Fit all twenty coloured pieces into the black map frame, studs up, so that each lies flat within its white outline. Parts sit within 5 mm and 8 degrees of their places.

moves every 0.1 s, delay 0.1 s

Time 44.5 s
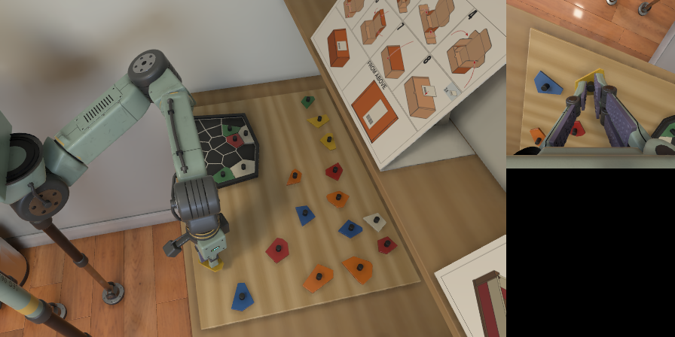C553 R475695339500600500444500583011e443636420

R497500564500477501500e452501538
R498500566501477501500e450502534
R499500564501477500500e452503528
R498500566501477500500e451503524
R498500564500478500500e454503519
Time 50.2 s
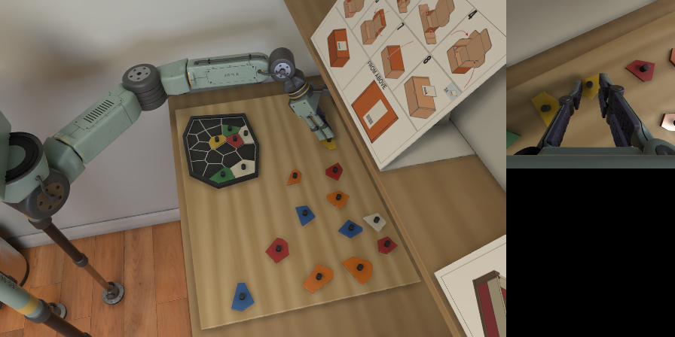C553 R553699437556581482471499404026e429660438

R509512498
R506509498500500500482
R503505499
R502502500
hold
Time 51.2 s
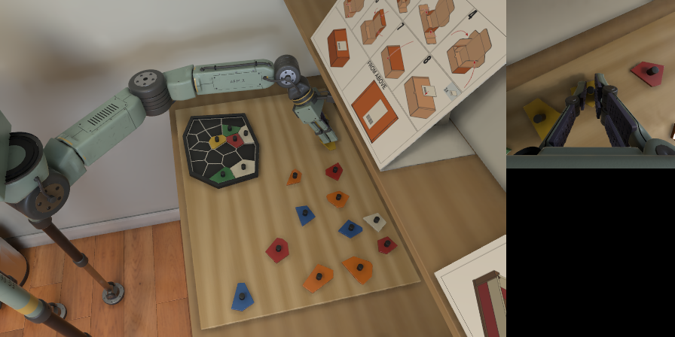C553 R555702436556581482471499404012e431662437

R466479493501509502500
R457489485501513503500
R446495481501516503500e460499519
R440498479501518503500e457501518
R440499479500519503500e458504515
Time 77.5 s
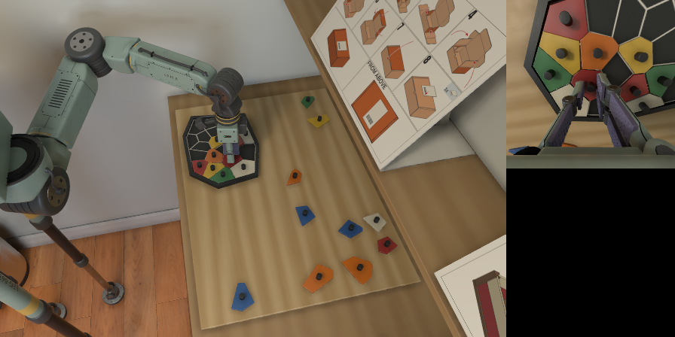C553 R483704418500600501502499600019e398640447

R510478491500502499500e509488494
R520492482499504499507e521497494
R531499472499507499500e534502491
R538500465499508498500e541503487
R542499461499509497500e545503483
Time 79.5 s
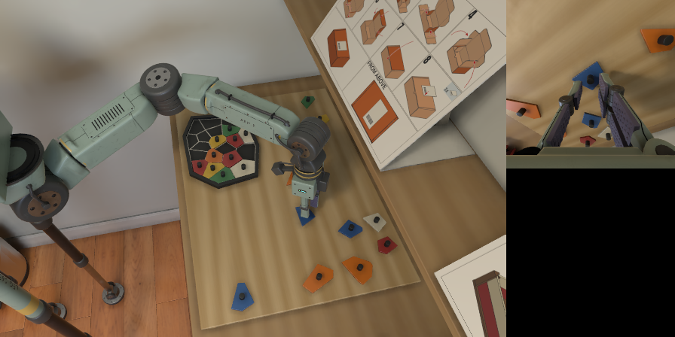C553 R533700372510599496539500592026e448644417

R501512500
R501509500500500500482
R501505499
hold
R500501500
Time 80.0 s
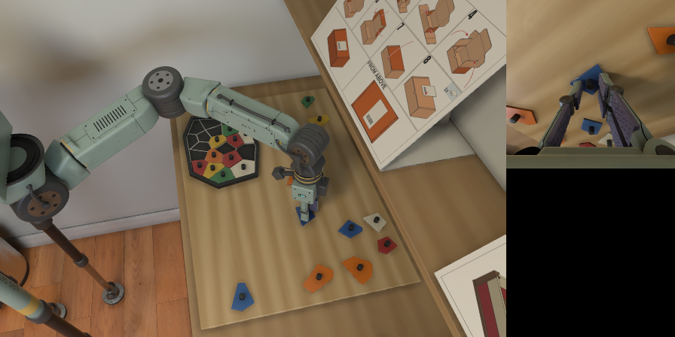C553 R534705372510599496539500592023e449647418

hold
hold
hold
hold
R498487501
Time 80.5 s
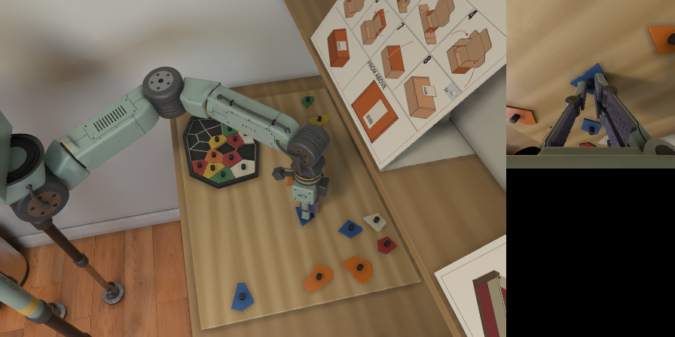C553 R534705371510599496539500592012e449647418

R495474502500501500500e495486501
R486471508500509500500e488483508
R475478517501518501500
R461488526502529501500
R451495532502537502500e461501537
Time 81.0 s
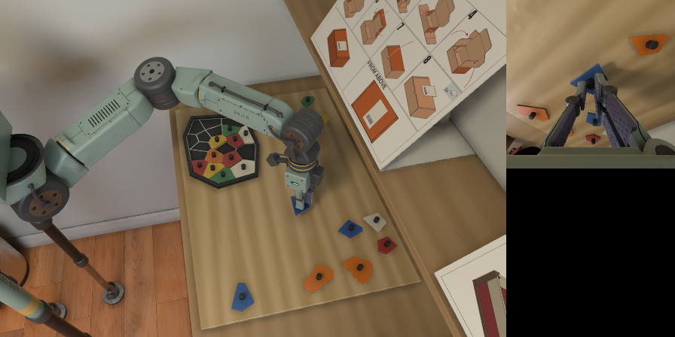C553 R528695375509599496550499587012e444641421

R446499535502540502500e457504537
R446499535501541503500e455507534
R444500536501542503500e452510532
R444500536500542502500e450512529
R445500536500541502500e450514525
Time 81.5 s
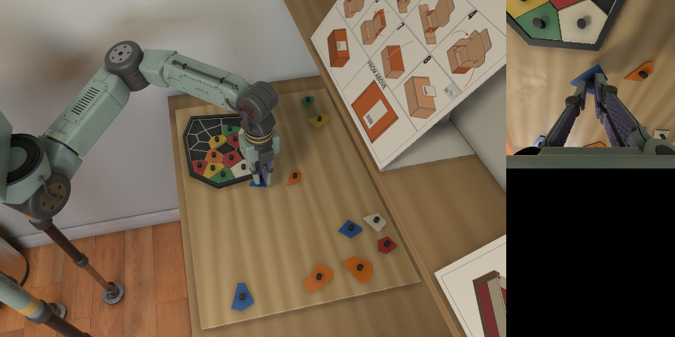C553 R501694393504600494594498534012e421644440

R445501536499541502500e450515521
R445501536499542502500e448515518
R447500534498540502500e446503512
R451500531498537502500e448497507
R457501528498532502500e454490502
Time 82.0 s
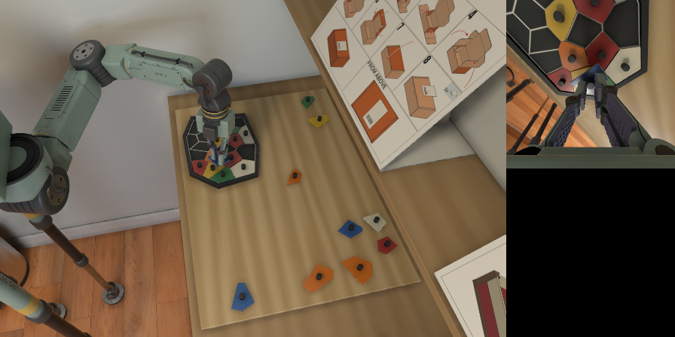C553 R473694411497600493592500462012e393650451

R467504522499525501500e464494500
R478507514499517501500e478501500
R488515508499510501500
R495519503
R499514500
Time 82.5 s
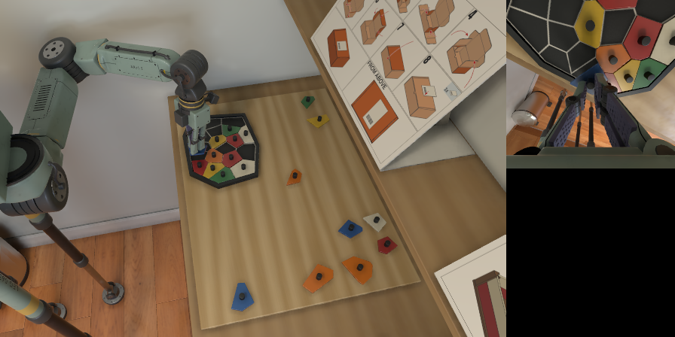C553 R458698421493599492571500429012e377650452

hold
hold
hold
R500500501
R501502502
R501504502
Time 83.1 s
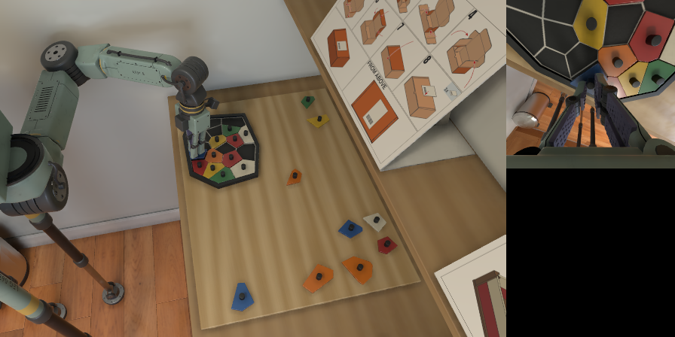C553 R457701421492599492570500429012e376652452

R500504501
R500503500
R500503500
R500503500500500500510
R500502500500500500507
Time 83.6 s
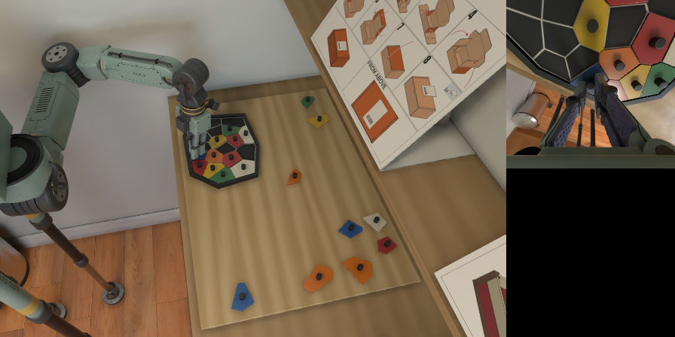C553 R458703422492599492570500429012e376653452

hold
hold
hold
hold
R501486500e500491499
R504475500e504485498
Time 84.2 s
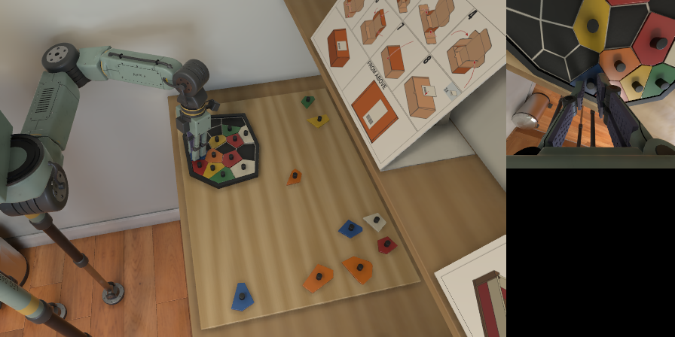C553 R458704422492599492570500429019e376653452

R514477494501501498500e513486498
R526491485502502496507e525492498
R540499475504503495500e539493497
R550501468505503493500e549493494
R555500464505503492500e554493490
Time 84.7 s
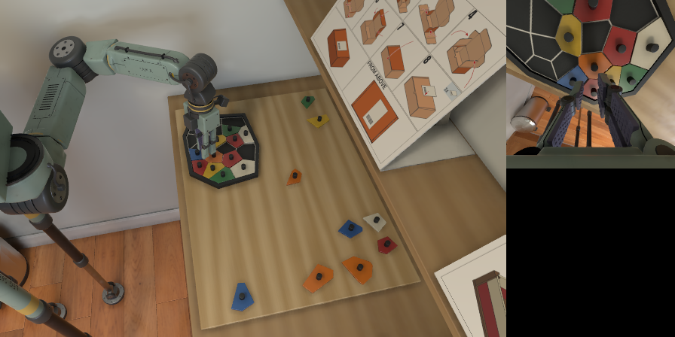C553 R468696416497600495568499427025e386648451

R555499465505503492500e554493486
R555499465505504492500e552493483
R556498465505504492500e552493479
R555499465505503492500e551494475
R556498464506503492500e549494472
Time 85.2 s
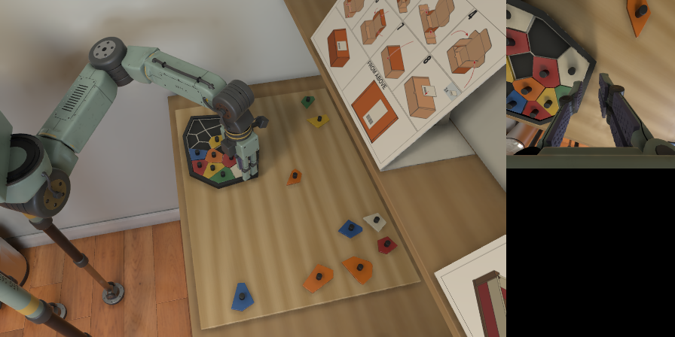C553 R497696398509599504563497423026e415644443

R556499465506504492500e548495468
R557498465506504491500e546497465
R556499465506504492500e543497462
R556499465506504492500
R556498465506503492500
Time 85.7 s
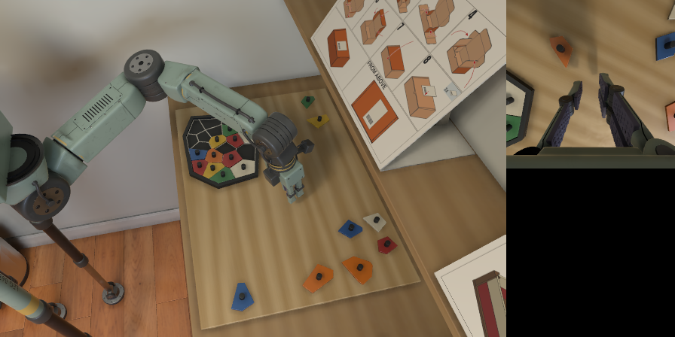C553 R526695379522597513558498419026e440642425

R555500465506503492500
R550503469506503492500e530504456
R544507473505503493500e524505460
R534510482504502494500
R525512490503502496500
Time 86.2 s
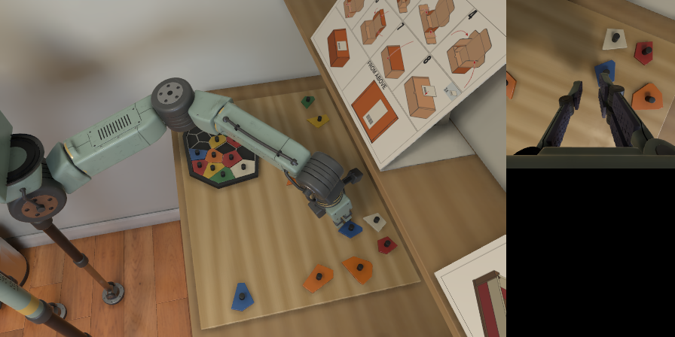C553 R552696362534592521553500415026e458644402

R514509497
hold
hold
hold
R503506503
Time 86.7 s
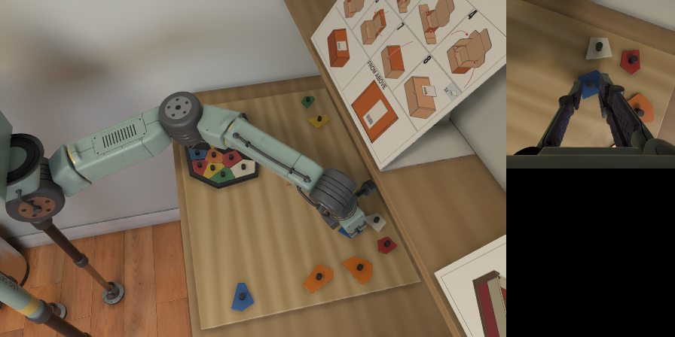C553 R559699359537590523552500415026e461646396

R505512505
R505513505
R504509502500500500482
R502504501
R501502501
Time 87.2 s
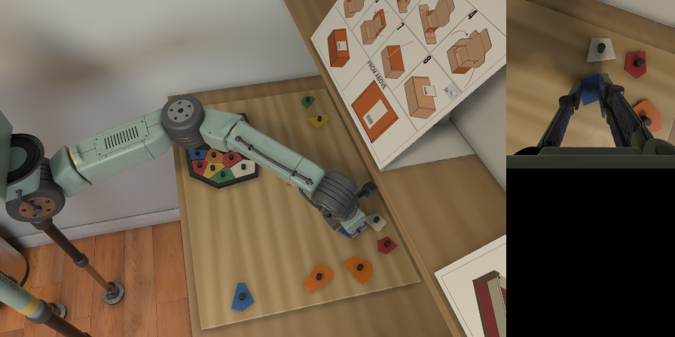C553 R561703361537590523552500415025e462649396

hold
R500501500
hold
hold
hold
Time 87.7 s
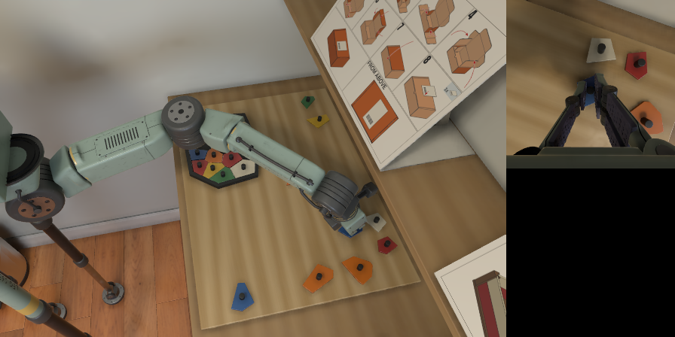C553 R561704361537590523552500415012e462650396

hold
R494487496
R488475495
R481471505e488480516
R474478519e480480529
R464488532500501500500
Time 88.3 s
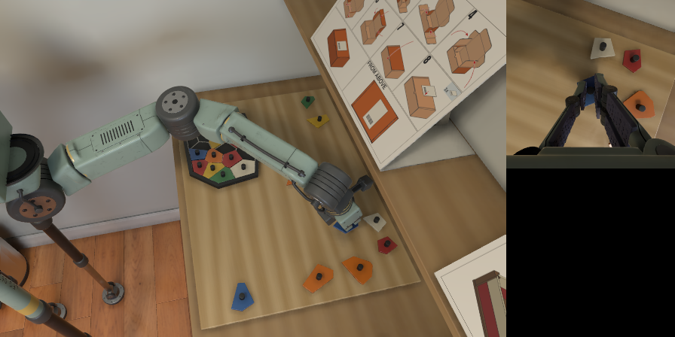C553 R555695361538590523552500414012e460645398

R455496540
R450500543499501501500e458492553
R449500545499501501500e453492550
R450500544500501501500e451494545
R450500544500501501500e449498541
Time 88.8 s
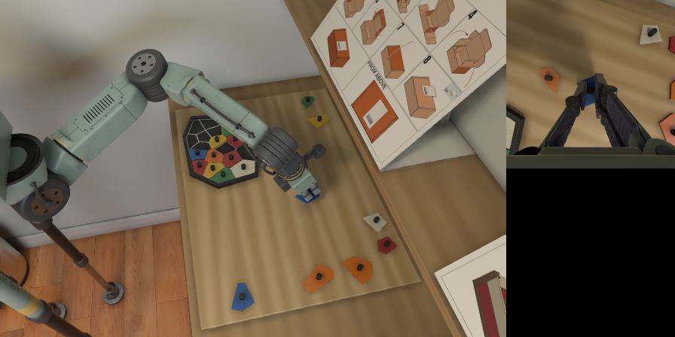C553 R531693382539590521550499413012e440639424

R450500543500501501500e446498536
R450500543500501501500e443499532
R449500544500501501500e439501529
R450500543500501501500e438504525
R451500543500501501500e436506520
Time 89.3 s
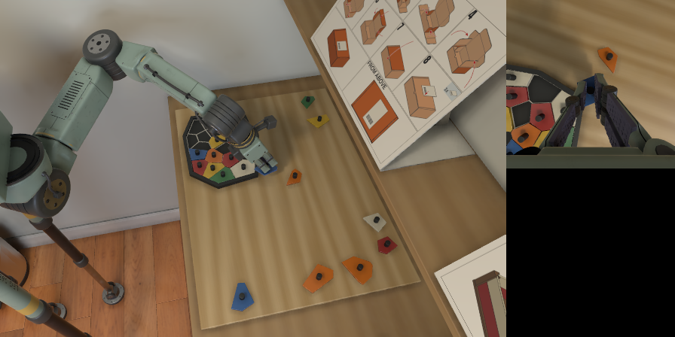C553 R505693404539590521548499412012e411638443

R451500543500501501500e434507515
R455501539500501501500e439509510
R461501534500501501500e445509506
R471503526500501501500e460508502
R480506518e473508501
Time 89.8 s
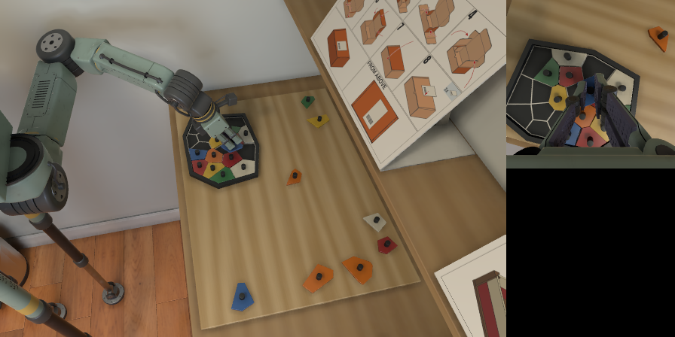C553 R482694424539590520546499411012e379642450

R489514510e486508501
R496519504
R499514501
R500505500
hold
